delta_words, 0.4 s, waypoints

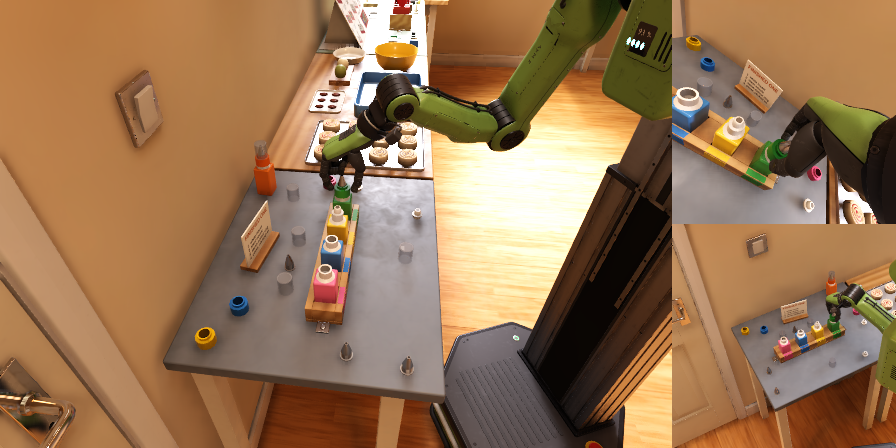R 1 540 752, 0 100 0, -99 0 12, 23, tips 17 19 125, 15 70 126, 6 44 70, -10 42 62. Base. Camera 657, -1 65 76, 100 2 0

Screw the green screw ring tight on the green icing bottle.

R right 0 tipright 1 close 11t480508500i518492500m500500500r500500500 B500500500
